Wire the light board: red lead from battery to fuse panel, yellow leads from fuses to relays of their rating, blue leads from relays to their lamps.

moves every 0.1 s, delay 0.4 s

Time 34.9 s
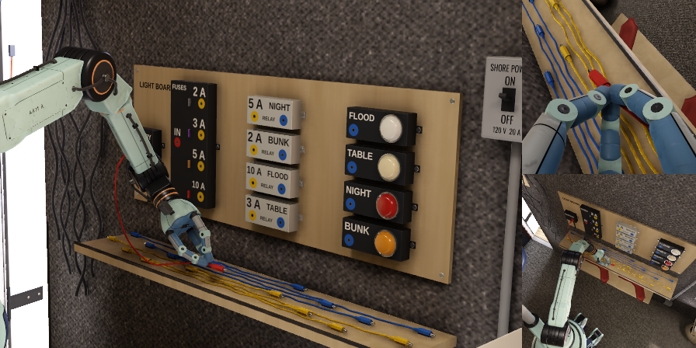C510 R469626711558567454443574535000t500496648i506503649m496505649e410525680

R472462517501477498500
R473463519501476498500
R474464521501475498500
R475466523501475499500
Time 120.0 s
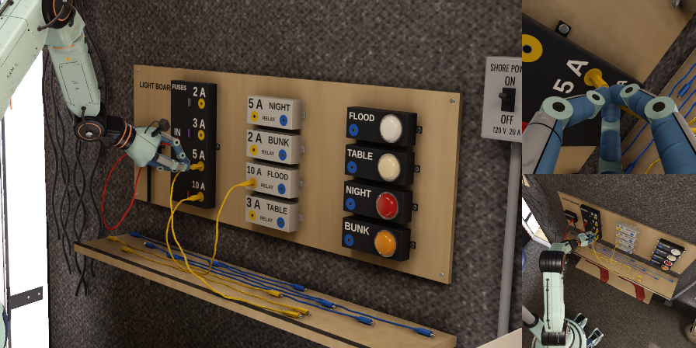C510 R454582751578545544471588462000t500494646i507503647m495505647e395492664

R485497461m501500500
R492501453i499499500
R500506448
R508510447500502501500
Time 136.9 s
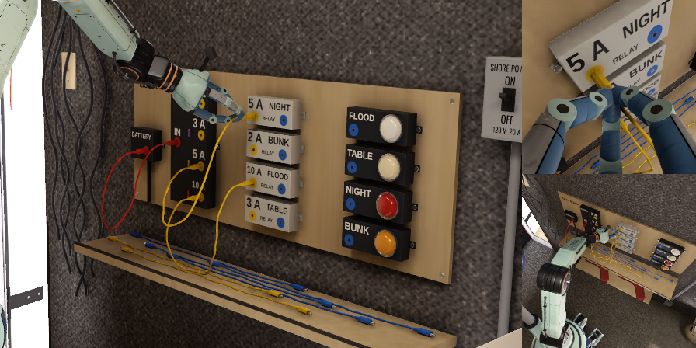C510 R485548720585545528493562422000t500497647i505506649m495506648e397476638

R499500499t500516491i480487486m520487487
Rt500517490i479487485m521487485
Rt500518489i478486484m522486484
Rt500519489i477486483m523486483
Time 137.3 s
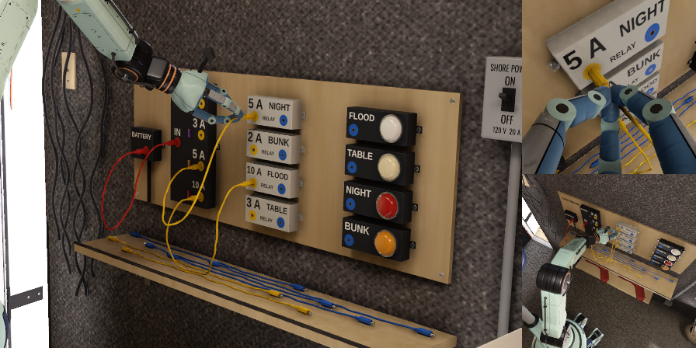C510 R485548719585544528493563422000t500495648i506504649m494505649e396475637

Rt500520488i476485482m524485482
Ri475485481m525485481
Rt500521487i474484480m526484480
Rt500522486i473484478m527484479
Rt500523485i472483477m527483477
Rt500524485i471483476m528483477
Rt500524484i470482475m529482475
Rt500525483i469482473m530482474
Rt500526483i468481473m531481473
Rt500526482i468481471m532481472
Rt500527481i467480470m532480471
Rt500528481i466480469m533480470
Rt500528480i465479468m534479468
Rt500529479i465479466m535479467
Rt500530478i464478465m535479466
Ri463478464m536478465
Rt500531477i463478463m537478463
Rt500532476i462477461m537477462
Rt500532475i461477460m538477461
Rt500533475i461477459m539477460
Rt500533474i460476457m539476458
Rt500534473i460476456m540476457
Ri459476455m540476456
Rt500535471i459475453m541475454
Rt500536471i458475452m541475453
Rt500536470i458475451m542475452
Rt500537469i457474449m542475450
Rt500537468i457474448m543474449
Ri456474447m543474448
Rt500538466i456474445m544474446
Ri455473444m544474445
Rt500539465i455473442m544473443
Ri455473441m545473442
Rt500540464i454473440m545473441
Rt500540463i454473439m545473440
Rt500541462i454472437m546472438
Rt500541461i454472436m546472437
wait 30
Rt500534470i459475450m541475451
Rt500513488i479487479m521487480
R496499497t500493498i502500496m497500496
R488497492t500489499i508504498m492504498
R478495487t500492501i509506500m491506500
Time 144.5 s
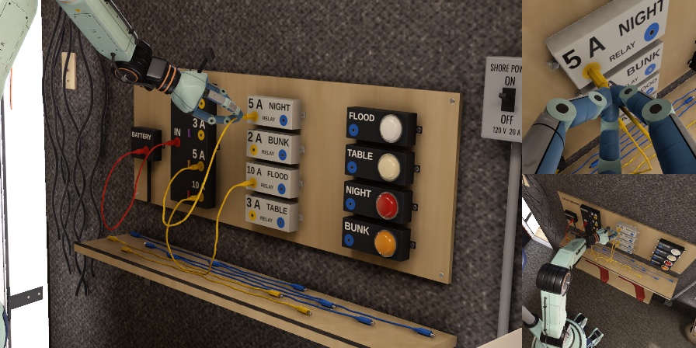C510 R484548719585544528493563422000t500497647i505504649m495504648e396475637

R469498485499498501500i506504501m494504501
R463505488497495503500t500498501m498502501
R456514495495493504500
R452521501494491504500
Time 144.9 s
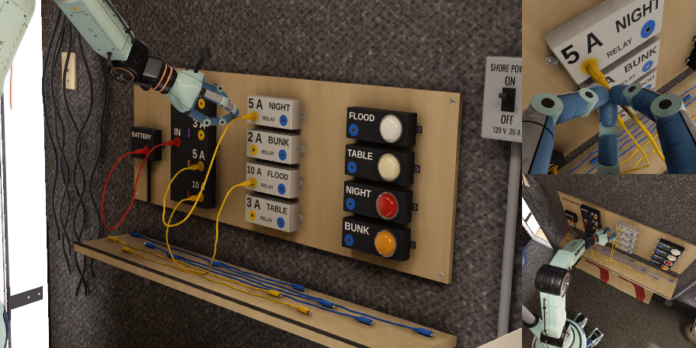C510 R481548717585544528494563422005t500489645i509505646m491505645e395474636

R452526505494490504500i499500500
R457527507494491504500
R474518506496494503500
R491507503
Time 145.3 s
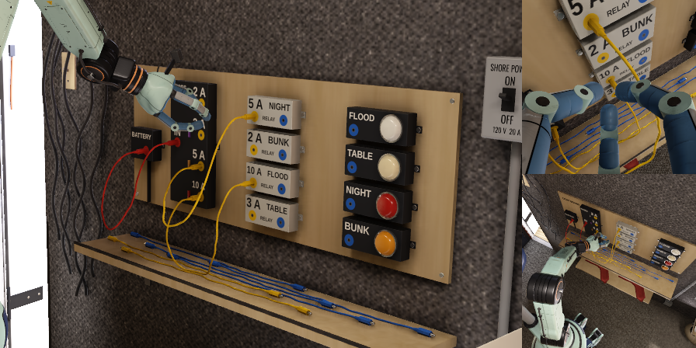C510 R464551713581549533498559419015t500485647i514508646m487508647e389470628

hold
hold
R483514506497493505500t500505500i496497500m504497500
R466529512494487510500
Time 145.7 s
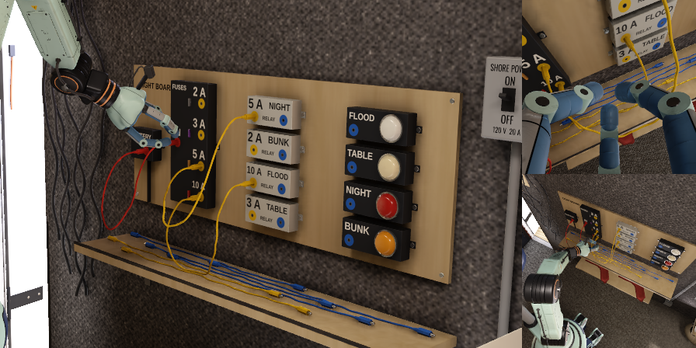C510 R449560715575554538505553415014t500485647i513508646m487508647e387469628

R461536515494484513500t500506500i496497500m504497500
R465538517494483515500t500506500i495497500m505497500
R468539519495482517500t500505500m505497500
R471541521496482518500t500505500i495498500m505497500
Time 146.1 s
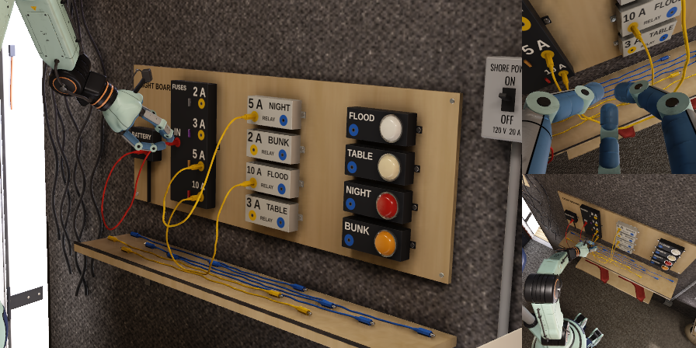C510 R444565717570559541508551414010t500487647i511507647m488507647e387469629

R474543522497482518500t500504498i496498498m504498498
R478543522498483518500t500506497i493496496m506496496
R484537520500486516500t500506497i494496496m506496496
R489530518501489514500i494496497m507496497
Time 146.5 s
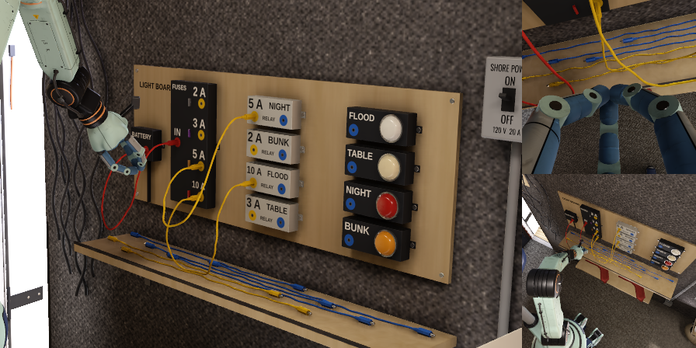C510 R428582725543575550519546413000t500493648i508504647m493504648e388471634

R492526517502491512500i494496497
R493531519504491512500
R494539525506489514500
R499545530508489515500t500506497m506496496
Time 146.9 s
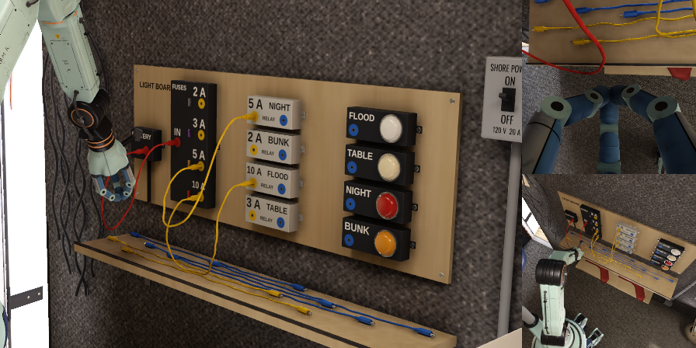C510 R418599733513584553527549417000t500494647i507504647m493504647e394479646

R504547533510490515500
R512542533511492512500t500507496i492495495m508495495
R519536530512494508500t500508496i491494495m509494495
R523526525512497505500t500508496
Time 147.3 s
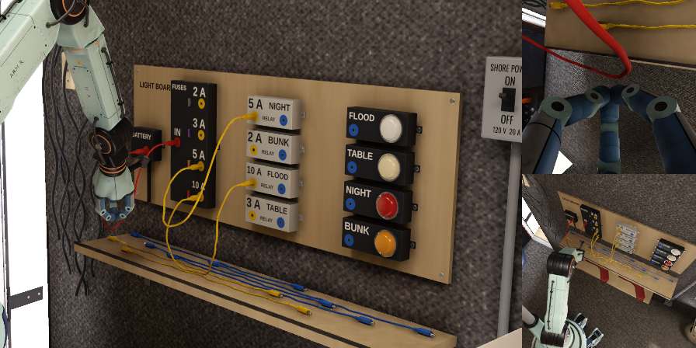C510 R414613743488581558529559424000t500494648i507504648m494504648e403490658

R524517519510499502500
R519509512507500501500
R509503505
R503500502
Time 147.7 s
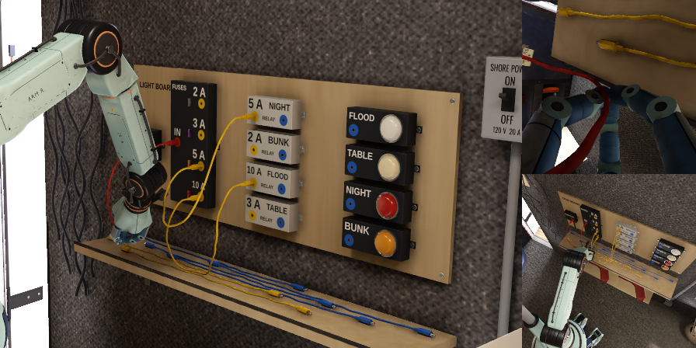C510 R419630757469568567526574438000t500494647i506504647m494504648e415514671

hold
hold
hold
hold
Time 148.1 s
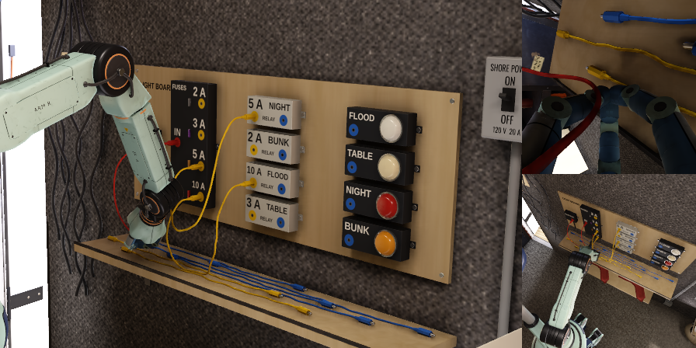C510 R425633762468561572525579444000t500494647i506504647m494504648e421524673

Rt500507497i492495495m507495495
Rt500500498i498499497m502499497
Rt500494499i504502499m496502499
Rt500492499i507503499m494503499
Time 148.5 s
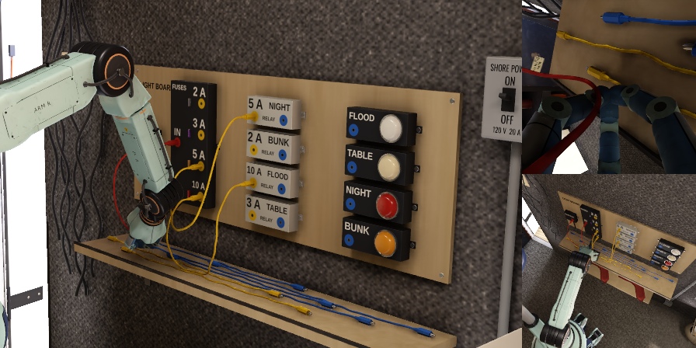C510 R425633762468561572525579444000t500494647i506504647m494504648e421524673

Rt500493500i506503500
hold
hold
hold
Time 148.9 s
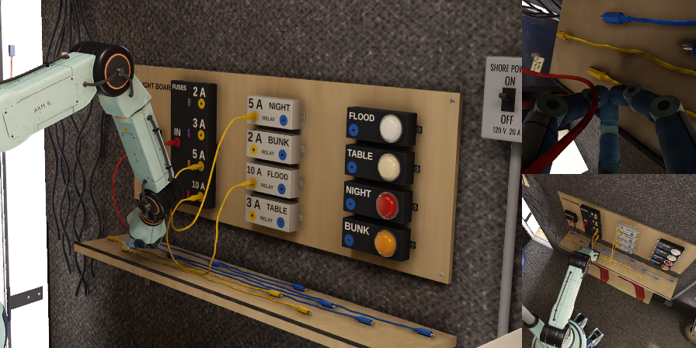C510 R425633762468561572525579444003t500491646i508505646m492505646e421524673

R497503506
R493507517
R491510520
R494510515
R497509508
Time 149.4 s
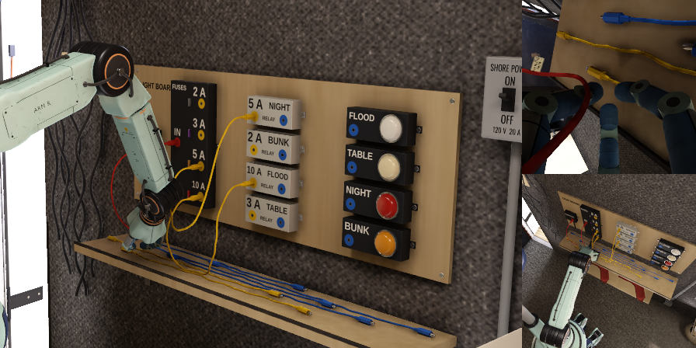C510 R425633762468561572525579444013t500485647i513507646m488507646e421524673

R499508503
R500505501
R500502500
hold
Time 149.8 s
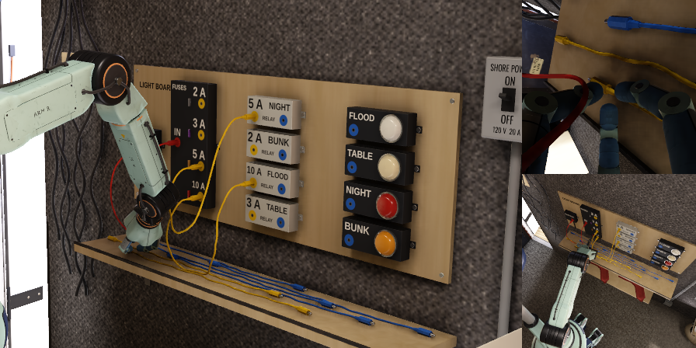C510 R422637769468562572525579444014t500485647i513507646m488507646e419529677

hold
hold
hold
hold
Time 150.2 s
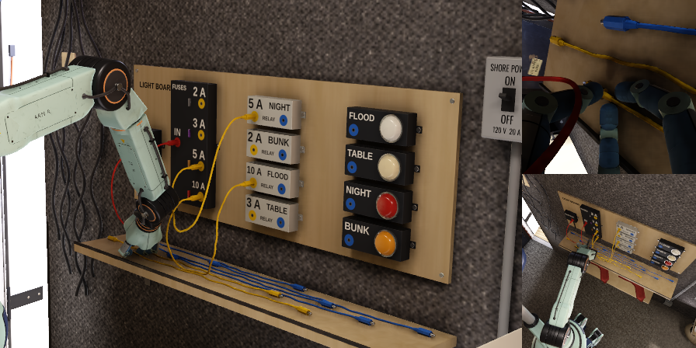C510 R422639769468561572525579444014t500485647i513507646m488507646e419532677

hold
R500503500t500505500i496498500m504498500
R500505500
R500505500t500505500i496499500
Rt500505500i496499500m504499500
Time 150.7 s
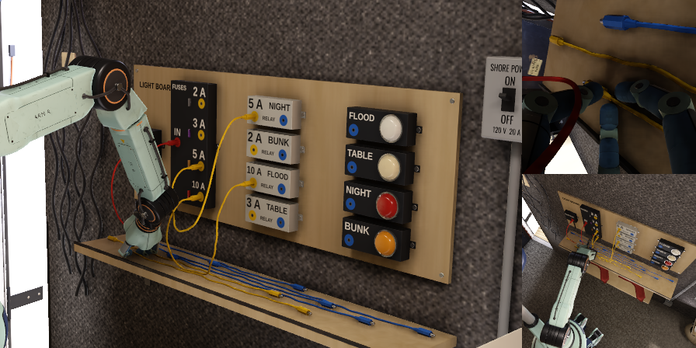C510 R422639769468561572525579444014t500485647i513507646m488507646e419532677

Rt500505500i496500501m504499501
Rt500505500i496500501m504500501
Rt500506499i495499500m505499500
R499501501t500507499i493499499m507498499
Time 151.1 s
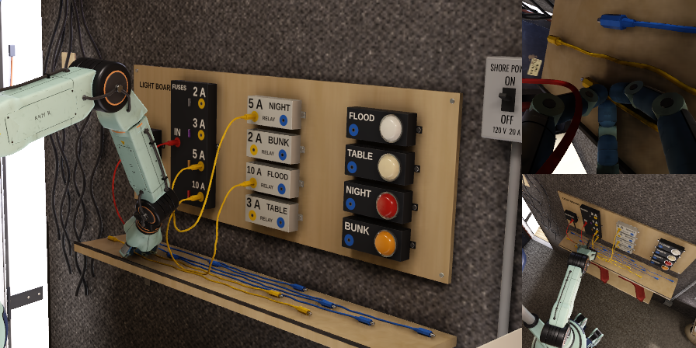C510 R422640769468561572525579444004t500490647i510503646m491503646e419532678

R499496501t500508499i493498499m508498499
R500490500t500507498i492497498m508497498
R502481496t500508496i491496495m509496495
R503475492t500511494i487493492m514493492
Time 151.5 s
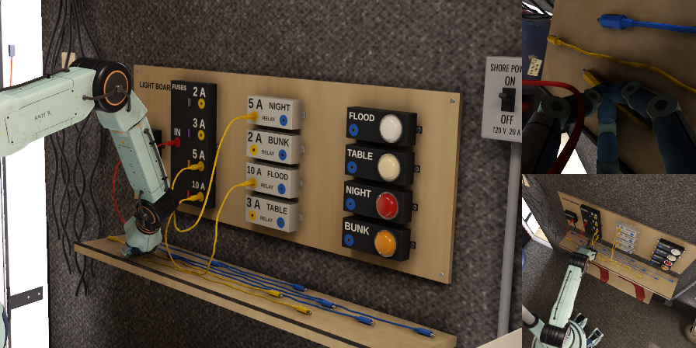C510 R422640769468561572525579444001t500493648i508503648m492503648e419532678

R502483493i487493492
R501494498t500511495i487493493
hold
hold
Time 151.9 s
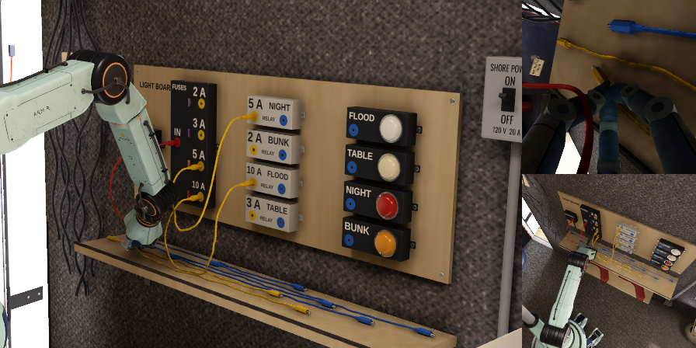C510 R422634768468561572525579444000t500494649i508504649m493504649e418529676

hold
hold
R488492488495501500500t500514492i482490489m518490489
R476483476490503501500t500519489i477487484m524486484
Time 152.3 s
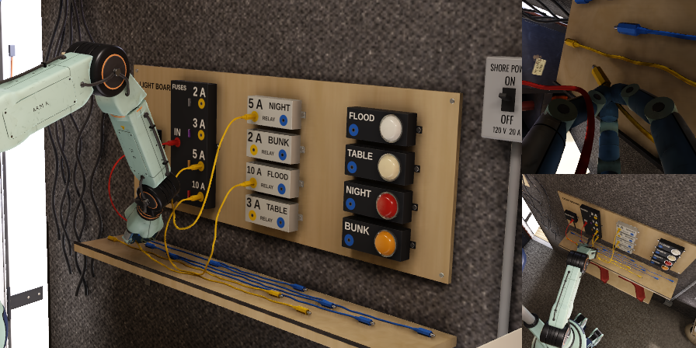C510 R423631767468561572525579444000t500496649i507504649m493504649e418524675

R472474468487506500500t500519488i476486483m525486482
R473468465486508499500t500520488i475485482m525485482
R478463464486510496500t500521487i474485481m526484480
R482461464488512494500i473484480
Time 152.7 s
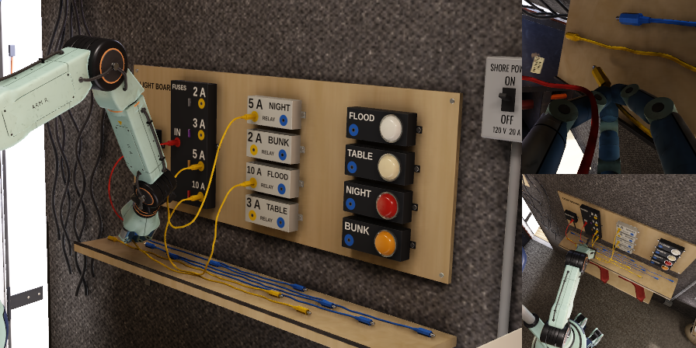C510 R420629764469565570524576440000t500496648i507504649m493504649e417521674

R487457465491515493500t500522486i473483479m528483478
R492457468493516492500t500523485i472483477m529483477
R498464476496513492500i471482476m530482476
R502472484499511493500t500524484i470482475m530481475
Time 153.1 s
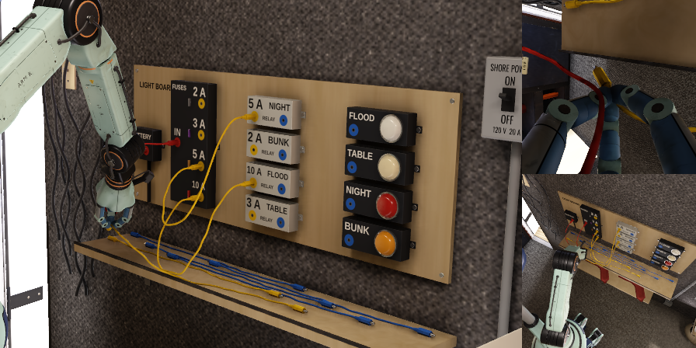C510 R410615748480578560517563424000t500496648i506504649m494504649e407499665

R504477488501510494500t500525483i469481474m531481474
R504478488501510494500i469481473m532480473
R508476489503512494500t500526482i468480472m532480471
R514471492505514493500t500527481i467480470m533479470
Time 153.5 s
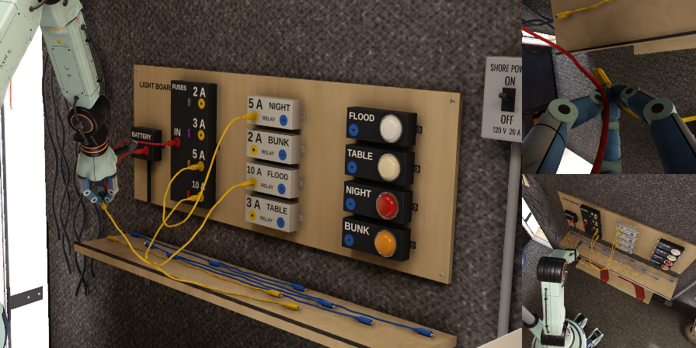C510 R408599737501583556507556417000t500497648i506505649m494505649e395481650

R519469494508516492500t500528480i466479469m534479469
R527467499510519491500i466479468m535478468
R535466505512521491500t500529479i465478467m535478466
R540469511513521491500t500530478i464478466m536477465
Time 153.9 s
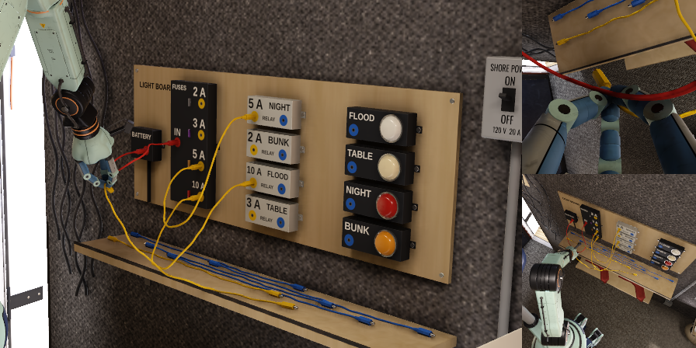C510 R412588732518580557498558419000t500497648i506505649m495505649e390474641

R542474516513520491500t500530477i463478464m537477464
R541481520512518492500t500531476i463477463m537477462
R537486521511515494500i462477462m538476461
R530492519509511495500t500532475i462476460m538476460
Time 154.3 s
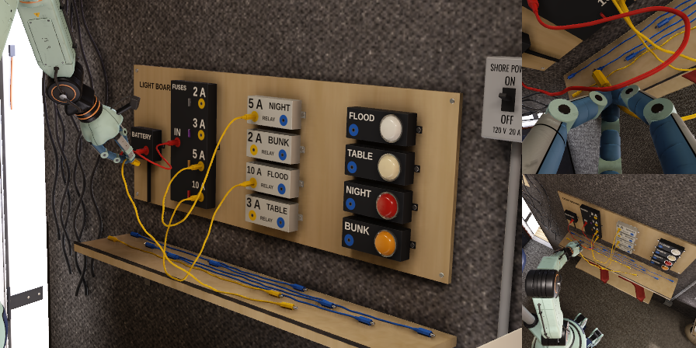C510 R425573733543567560484571432000t500497648i506505649m495505649e387471634

R523497516507507496500i461476460m539475459
R512499509t500533474i460476458m540475458
R504500503501501499500t500534473i460475457m540475456
Rt500534472i459475455m541474455
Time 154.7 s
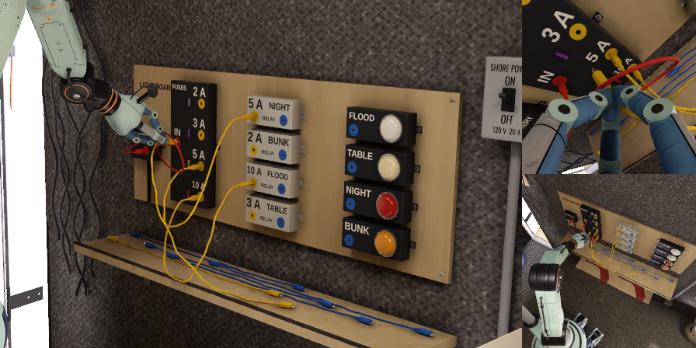C510 R443565741564552557477583450000t500497648i506505649m495505649e389474641

Rt500535471i459475454m541474453
Ri458474453m542474452
Rt500536470i458474452m542473451
Rt500536469i457474450m543473449
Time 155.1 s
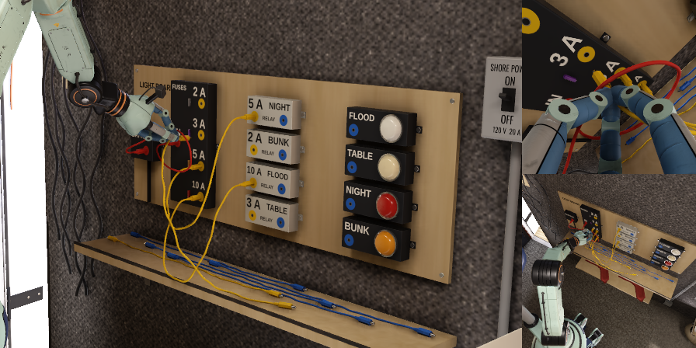C510 R447564744568548556477586455000t500497648i506505649m495505649e391477646

Rt500537468i457473449m543473448
Rt500537467i457473447m543473446
Rt500538466i456473446m544472445
Ri456473445m544472444
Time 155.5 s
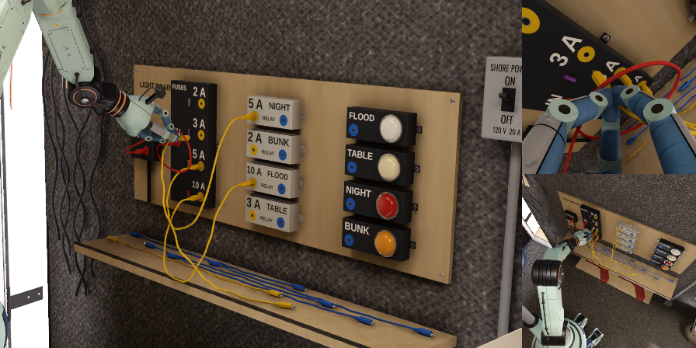C510 R447564744568547556477586455000t500497648i506505649m495505649e391477646

Rt500539465i455473444m545472443
Rt500539464i455472442m545472441
Rt500540463i455472441m545472440
Rt500540462i454472439m545471438
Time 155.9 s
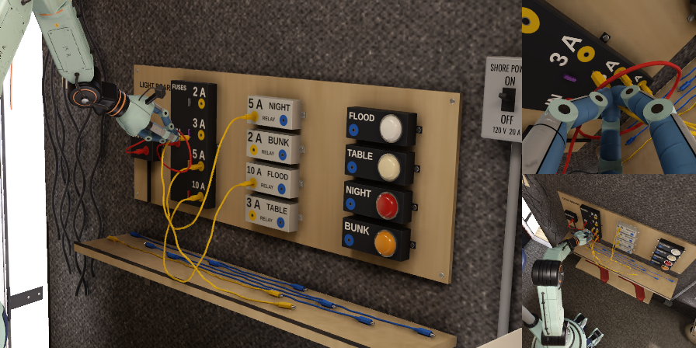C510 R447564744568548556477586455000t500498647i506505649m495505649e391477646

Rt500541461i454472438m546471437
Ri454472437m546471436
hold
hold
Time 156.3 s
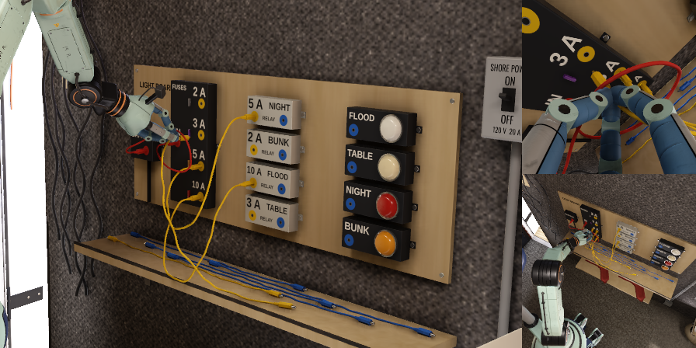C510 R447564744568548556477586455000t500498647i506505649m495505649e391477646

hold
hold
hold
hold
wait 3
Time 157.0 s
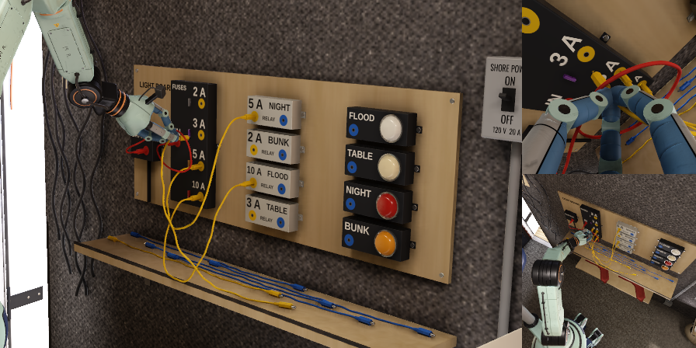C510 R447564744568548556477586455000t500498647i505505648m495505649e391477646

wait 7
R506498506501507499500
R511497511502512498500
R509499510501509498500
R506500507
R505499503
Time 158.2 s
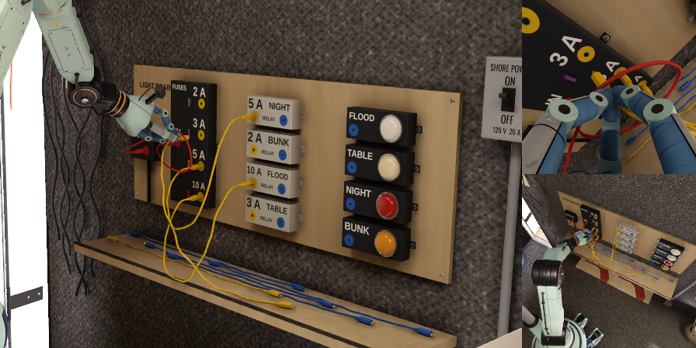C510 R448564745568547555477586455000t500498647i505505648m495505649e391477646

R503500502
R502500502
R502500502
R502500502
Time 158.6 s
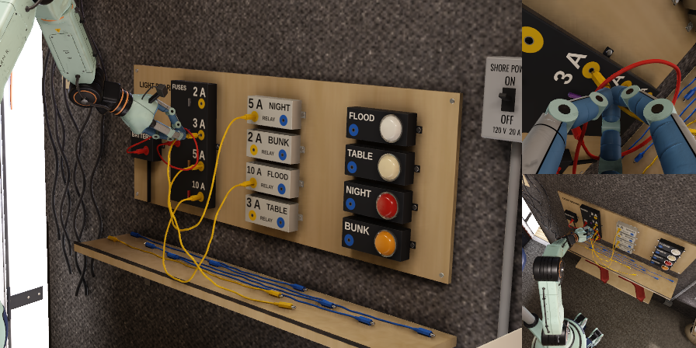C510 R451563748575545548474587459000t500498647i505505648m495505649e391481652

R502500502501500500500t500537467i456473446m544472446
Rt500533473i460475456m540474456
Rt500532475i461475459m539475458
Rt500535470i458474451m542473451
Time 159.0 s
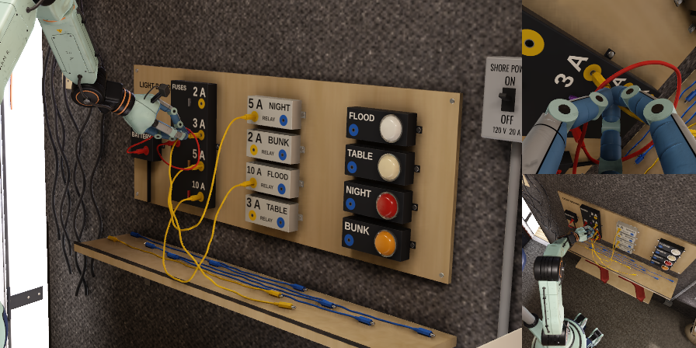C510 R452563749575545549474587459000t500498647i505505648m495506649e392481652

Rt500538465i456472444m544472443
Rt500541461i454471437m546471436
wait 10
R504500504
R507499506t500540461
R508499507
R509500508
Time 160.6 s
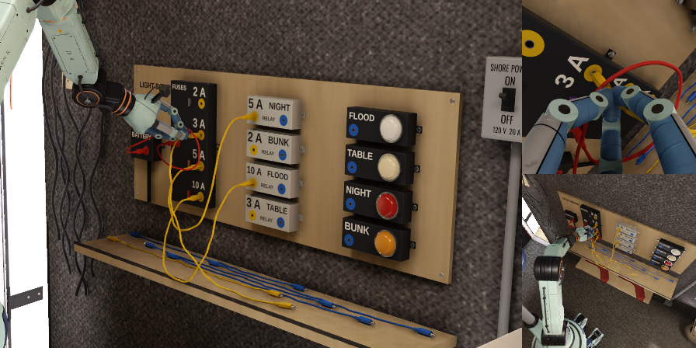C510 R453563749575545549474588460000t500498647i505505648m495506649e392482653

R509500509t500539462
R510500509t500537466i455471442m545470441
R508501507t500538465i455471440m545470439
R508501506t500535468i456471446m543471445
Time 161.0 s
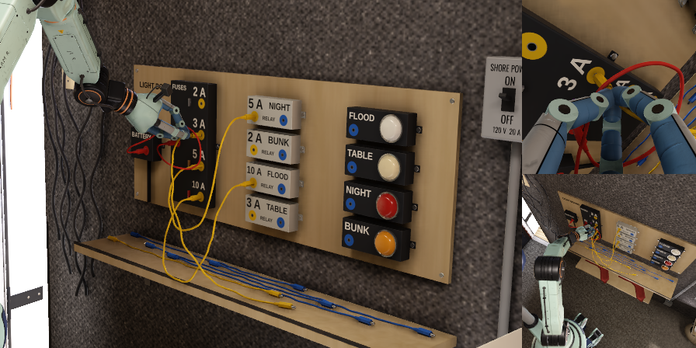C510 R453563750575545549474588460000t500499646i505506648m495507649e392482653

R504501502t500533473i459473453m541472452
R501501499t500530477i461474460m538474459
R499502498t500528479i463475463m537475462
R498501497t500530477i462475461m538475461
